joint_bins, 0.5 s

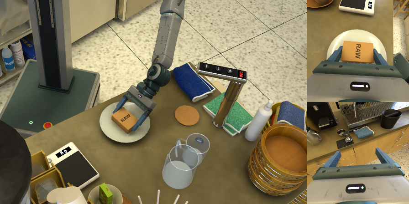R joints 14 13 92 42 -52 -31, 701 -250 168, 77 39 -50, 44 -90 -2, 110. L joints -23 49 91 -83 34 113, 442 470 33, 62 -43 -66, -57 -82 0, 89. Torso joints 856. Camera 1279 550 1214, -63 1 -78, -15 98 13

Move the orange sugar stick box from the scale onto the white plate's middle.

128 128 128 128 128 128 255 128 128 128 128 128 127 255 128
